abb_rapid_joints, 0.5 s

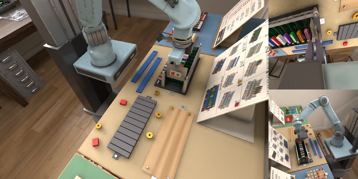R joints 40 31 45 106 -43 64 0, 527 -60 152, -1 1 -100, -2 -100 -1, 7. Torso joints 460. Base. Camera 629 -546 567, -37 53 -76, 88 46 -11
MoveAbsJ [40.3,30.7,45.3,106.5,-43.2,63.6,0.4], vmax, fine, tool0;
g_MoveTo 6.6;
Set_torso [460.3];
Set_base [0.0,0.0,0.0];

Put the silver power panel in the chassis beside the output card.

MoveAbsJ [37.4,34.9,41.5,110.1,-45.1,54.9,7.0], vmax, fine, tool0;
g_MoveTo 0.0;
